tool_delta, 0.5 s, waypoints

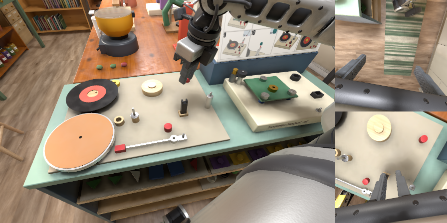R 54 261 372, -16 97 15, 66 -1 75, 21. L -430 180 -52, 0 100 0, 3 0 -100, 110. Base. Head -32 48. Camera 390, 0 74 67, 100 0 0

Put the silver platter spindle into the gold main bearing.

R560364535501477500500 L500500500500500500500 B500500500 E501500
